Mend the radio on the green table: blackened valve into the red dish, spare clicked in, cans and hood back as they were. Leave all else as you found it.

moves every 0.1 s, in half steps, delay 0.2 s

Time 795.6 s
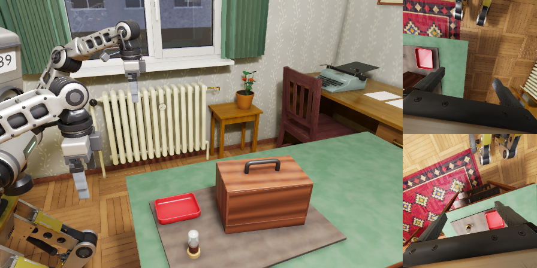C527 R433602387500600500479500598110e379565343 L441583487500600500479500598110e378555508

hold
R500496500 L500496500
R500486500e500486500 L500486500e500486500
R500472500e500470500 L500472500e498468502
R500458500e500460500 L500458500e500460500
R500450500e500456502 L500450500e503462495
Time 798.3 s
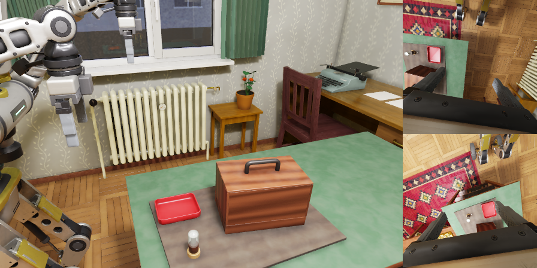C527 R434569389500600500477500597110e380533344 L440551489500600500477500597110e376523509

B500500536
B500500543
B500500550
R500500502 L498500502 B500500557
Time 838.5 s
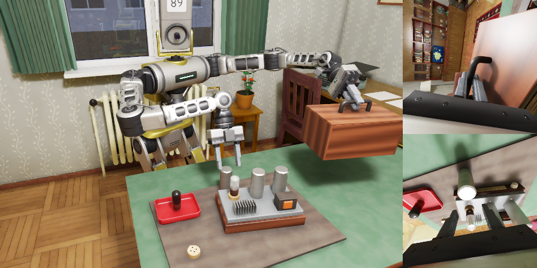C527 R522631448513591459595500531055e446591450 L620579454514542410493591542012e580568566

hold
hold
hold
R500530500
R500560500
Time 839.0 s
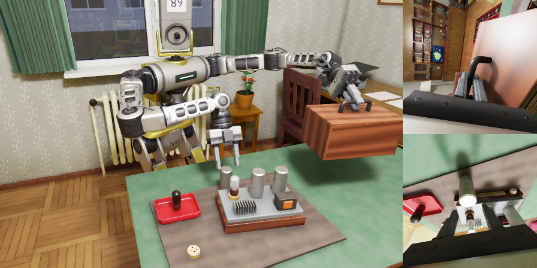C527 R522632449513591460595500531055e446591450 L620579454514542410493591542012e580568566

R498566500
R498552500
R500532500
R500514500
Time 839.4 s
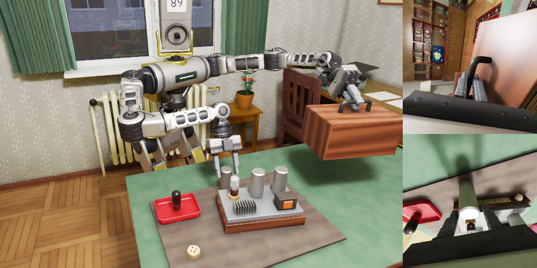C527 R522644449513591460595500531055e445597451 L620579454514542410493591542012e580568566

hold
hold
R500498500500500500460
R500498500500500500460
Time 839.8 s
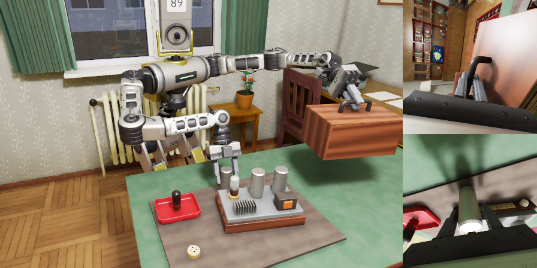C527 R522647449513591460595500531055e445598451 L620579454514542410493591542012e580568566

R500500500500500500460
R498500500500500500490
R498496502500500500490
R498480502500500500490
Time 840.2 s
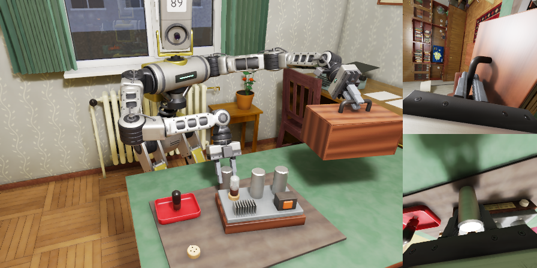C527 R522647449513591460595500531041e445597451 L620579454514542410493591542012e580568566

R500458500
R501430494
R502406487
R503400475
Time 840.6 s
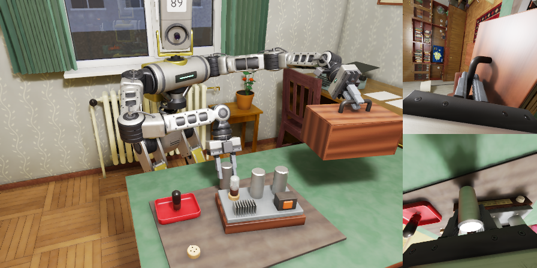C527 R522638449513591460595500531041e446593450 L620579454514542410493591542012e580568566

R505404462
R508414447
R511426435
R511442424
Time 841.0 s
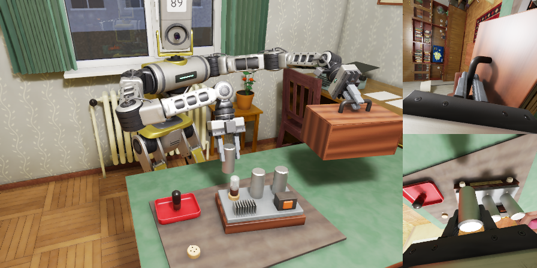C527 R523617441513591460595500531041e447583450 L620579454514542410493591542012e580568566

R511462424
R508492445
R504516471498500498500
R502518489
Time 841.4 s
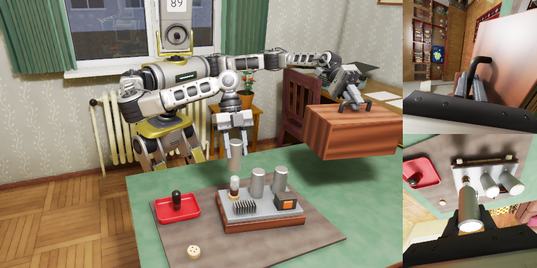C527 R526609426513591461595500531041e449579450 L620579454514542410493591542012e580568566

hold
hold
hold
R498534500
R498568500
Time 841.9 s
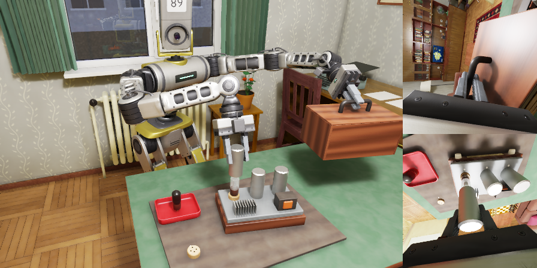C527 R526611424513591460595500531041e449580450 L620579454514542410493591542012e580568566

R498580500
R498572500
R498548500
R500522502
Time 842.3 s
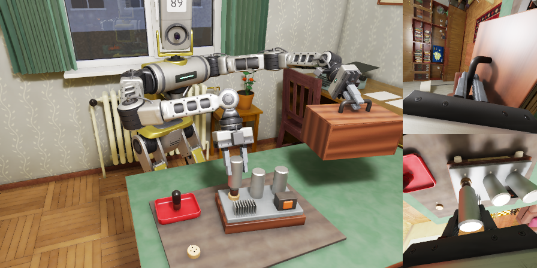C527 R526625424513591460595500531041e447587450 L620579454514542410493591542012e580568566

R500512502
R500514502500504500500
R498512500500516500500
R496512499500530500500
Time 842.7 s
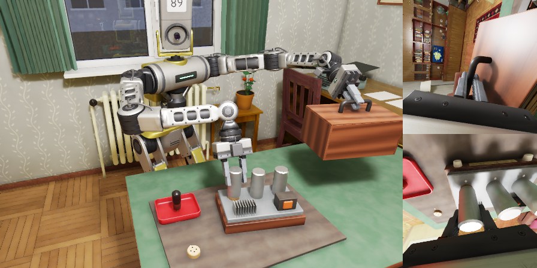C527 R526631424513591460595500530041e447589450 L620579454514542410493591542012e580568566

R494514499500538500500
R494514501500534500500
R498516500500506500500
R502520500500478500500
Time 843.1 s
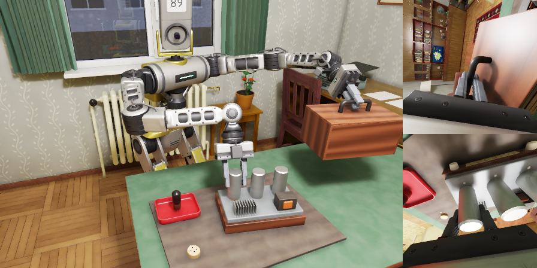C527 R525633424504590458600500509041e452589451 L620579454514542410493591542012e580568566

R502522502502464500500
R502520502502464500500
R502512500500476502500
R500504500
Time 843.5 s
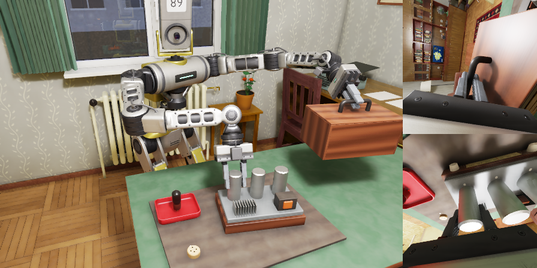C527 R526634424510590459597500523041e448590450 L620579454514542410493591542012e580568566

hold
R498502500
hold
hold
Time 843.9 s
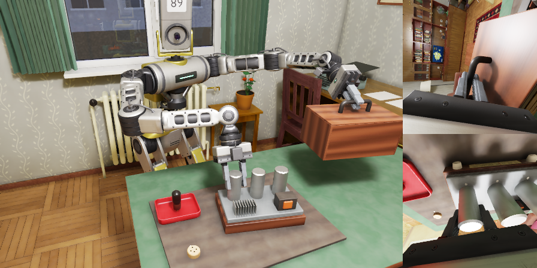C527 R526634424512591460595500530041e447590450 L620579454514542410493591542012e580568566

R498502500500498500514 L498496500
hold
hold
hold
R500496502 L494496499
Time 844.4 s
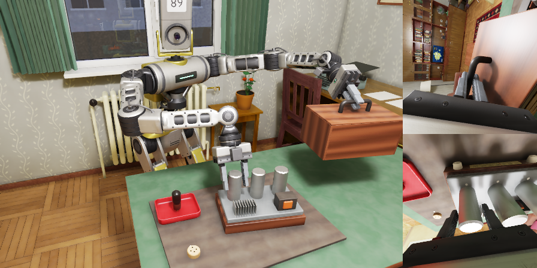C527 R526635424513591460595500531055e447590450 L620579454514542410493591542012e580568566

R500480500 L471496489
R500460500 L443496479
R498440500 L420494469
R496428501e502474500 L411496463
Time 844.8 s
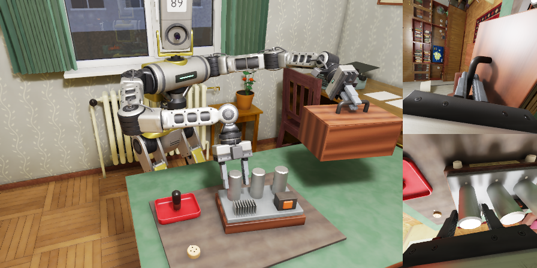C527 R526630424513591460595500531055e447588450 L614579451514542410493591542012e580567566

R476442503e485484497 L407496461
R452464505 L407496463500502500500
R428484506 L405496464e466456472
R412496507 L405496462e458454465
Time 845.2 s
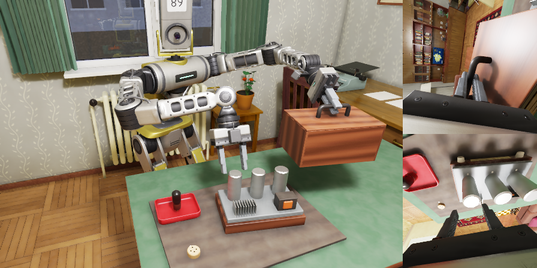C527 R521618425513591460595500531055e443584449 L594579442514542410494591542012e576559563

R404500509 L407496463e456462464
R404502511 L407496463e453468460
R406502510 L409496463
R410502508 L409496463
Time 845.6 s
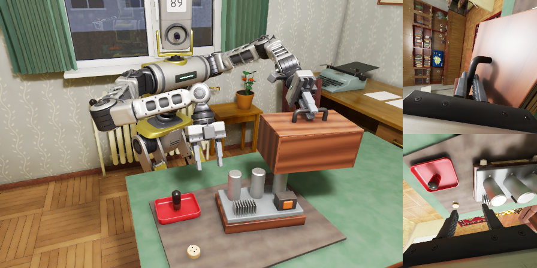C527 R500618426513591460595500531055e423585449 L574579433514542410494591542012e566551554

R426502507 L409498463
R446502507 L409502465
R472500503 L420520469
L438544474
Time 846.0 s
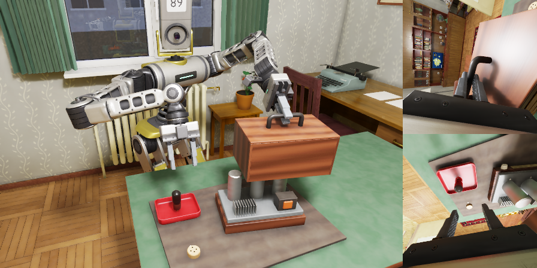C527 R484618428513591460595500531055e407584453 L553579424514542410494591542012e554548545

R500500500 L467572486
L489588498e511546484
L501594504
L501588504
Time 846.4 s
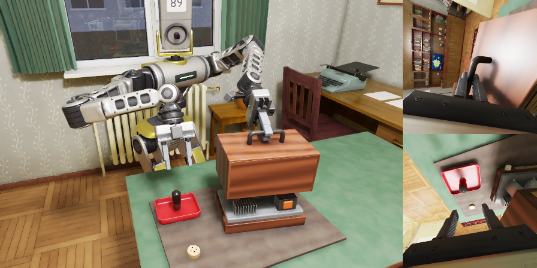C527 R483618428513591460595500531055e405584453 L545594420514542410494591541012e550554538

L498568502
L498548502
L503526504
L500516502
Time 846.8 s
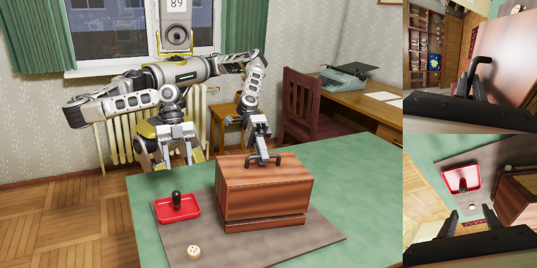C527 R483618428513591460595500531055e406584453 L545610420514542410494591542012e553565536

hold
hold
hold
L498500500500498500518
hold
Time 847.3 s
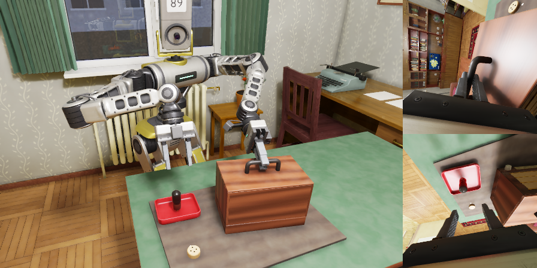C527 R483618428513591460595500531055e406584453 L545613420514542410494591542012e554567536

hold
hold
L500500508
L498494521
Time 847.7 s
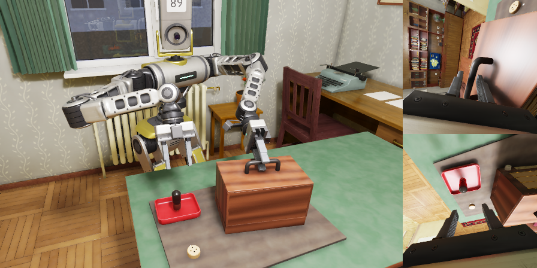C527 R483618428513591460595500531055e406584453 L545613420514542410494591541030e553567536

L496484533
L495478546
L492470553e529462535
L492462551
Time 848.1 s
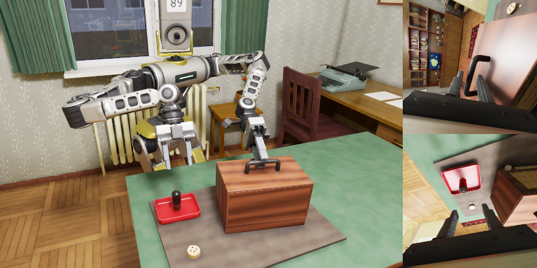C527 R483618428513591460595500531055e406584453 L544610426514542410494591541030e559564541

L492462544
L494470534
L498480521
L498492509
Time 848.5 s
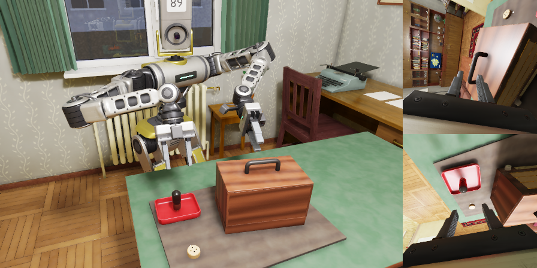C527 R483618428513591460595500531055e406584453 L542603436514542410494591541030e563556548

hold
L500500500
hold
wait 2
L502502500
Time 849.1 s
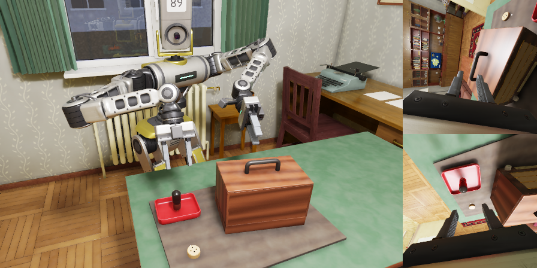C527 R483618428513591460595500531055e406584453 L542601438514542410494591542030e564555549

hold
hold
hold
hold
hold
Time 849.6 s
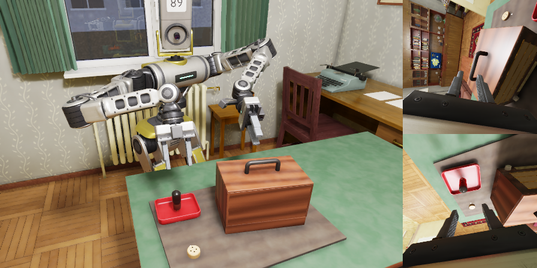C527 R483618428513591460595500531055e406584453 L542601438514542410494591542030e564555549

hold
hold
hold
hold
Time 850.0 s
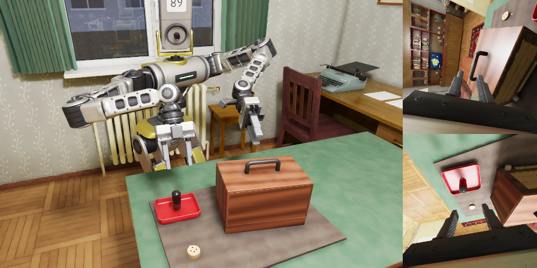C527 R483618428513591460595500531055e406584453 L542601438514542410494591542030e564555549

hold
hold
hold
hold
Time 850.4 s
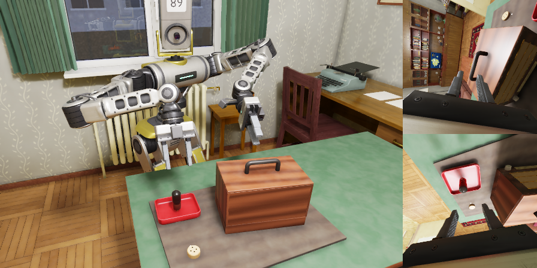C527 R483618428513591460595500531055e406584453 L542601438514542410494591542030e564555549

done
